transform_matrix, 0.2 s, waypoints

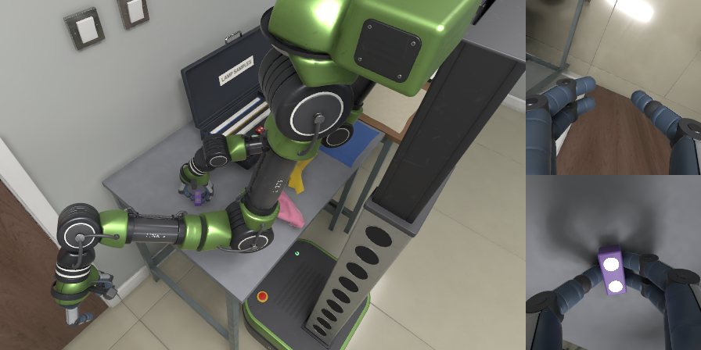R 420 189 819, 0 0 -100, -74 -67 -1, 17, tips 0 -17 144, 12 16 146, -12 17 146. L 303 609 959, 0 0 -100, -34 94 0, 37, tips 0 28 146, 12 -26 147, -12 -26 147. Base. Camera -123 614 1761, 36 -52 -77, -78 -62 5
right matrix: 0.669 -0.743 0.005 0.420 -0.743 -0.669 0.005 0.189 -0.001 -0.007 -1.000 0.819; gripper: 0.017; thumb: 0.000 -0.017 0.144; index: 0.012 0.016 0.146; middle: -0.012 0.017 0.146
left matrix: -0.942 -0.335 -0.005 0.303 -0.335 0.942 -0.005 0.609 0.006 -0.003 -1.000 0.959; gripper: 0.037; thumb: 0.000 0.028 0.146; index: 0.012 -0.026 0.147; middle: -0.012 -0.026 0.147
base: 0.000 0.000 0.000

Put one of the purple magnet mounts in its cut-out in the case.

right matrix: 0.663 -0.749 0.004 0.419 -0.749 -0.663 0.004 0.189 0.000 -0.005 -1.000 0.826; gripper: 0.002; thumb: 0.000 -0.004 0.139; index: 0.012 0.005 0.142; middle: -0.012 0.006 0.143
left index: 0.012 -0.026 0.146
